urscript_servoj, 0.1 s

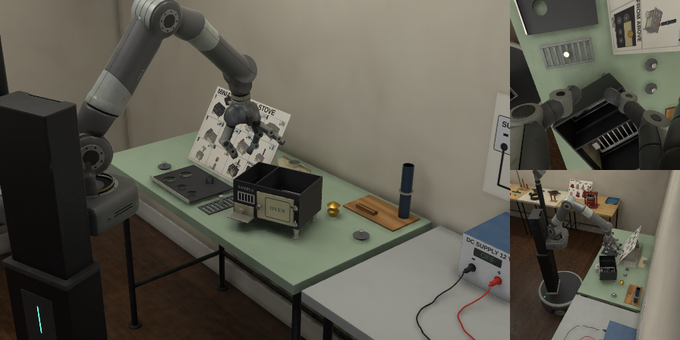R joints 35 28 23 104 -21 50 10, 609 -132 206, 14 5 -99, 84 -54 9, 31, tips 0 -31 176, 30 121 160, 0 23 178, -30 124 157. Torso joints 788. Base. Camera -1129 -1229 1057, 78 47 -41, 52 -86 0
servoj([0.6076, 0.4844, 0.4058, 1.8216, -0.3705, 0.8708, 0.1832])
rq_move(203)
set_thumb([0.000, -0.031, 0.176])
set_index([0.030, 0.121, 0.160])
set_middle([0.000, 0.023, 0.178])
set_ring([-0.030, 0.124, 0.157])
set_torso([0.788])
set_base([0.000, 0.000, 0.0000])

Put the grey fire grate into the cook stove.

servoj([0.5491, 0.5183, 0.3883, 1.8427, -0.4216, 0.8269, 0.2187])
rq_move(238)
set_thumb([0.000, -0.023, 0.174])
set_index([0.030, 0.123, 0.158])
set_middle([0.000, 0.017, 0.175])
set_ring([-0.030, 0.122, 0.159])
set_base([0.000, 0.000, 0.0004])
